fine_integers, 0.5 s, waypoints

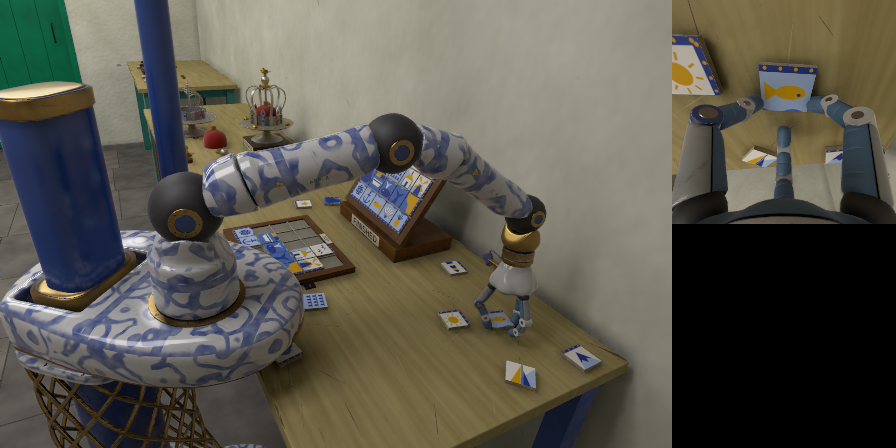R 617 263 18, 6 -12 -99, 100 -1 6, 47, tips 0 -35 147, 29 21 146, -20 12 143. Base. Camera 424 -533 626, -20 86 -47, 97 25 4
61700,26277,1794,21385,21195,-635,4679,0,-3459,14654,2927,2090,14629,-2046,1183,14319,0,0,0

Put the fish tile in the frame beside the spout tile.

53995,27824,5084,18626,23202,-420,3220,0,-2521,14434,2131,794,14318,-2115,1227,14320,3,3,-1
